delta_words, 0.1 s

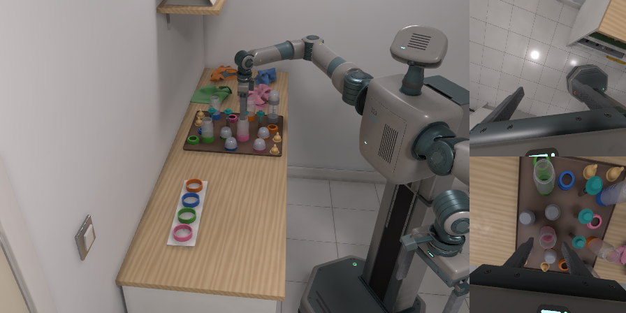R 48 964 1757, 0 100 0, 11 0 99, 74. L 435 819 626, 0 100 0, -35 0 94, 128. Base. Camera 1111, 0 57 82, 100 -1 0

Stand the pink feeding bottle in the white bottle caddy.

R down 20 away 1 L right 0 tipaway 0 B500500500
